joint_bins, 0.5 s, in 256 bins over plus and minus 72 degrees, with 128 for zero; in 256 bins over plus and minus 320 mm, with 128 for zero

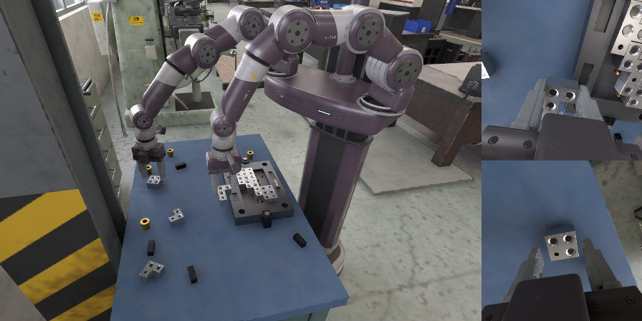R joints 15 65 36 35 0 43 -54, 551 -317 49, 1 0 -100, 64 -77 0, 56. L joints -33 54 23 74 0 28 -87, 442 -58 95, 1 0 -100, -86 51 -1, 43. Torso joints 824. Base. Camera 849 441 649, -56 -59 -58, -73 68 2

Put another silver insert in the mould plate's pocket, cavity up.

128 128 128 128 128 128 128 152 129 116 137 143 127 115 219 89 128 128 128 128
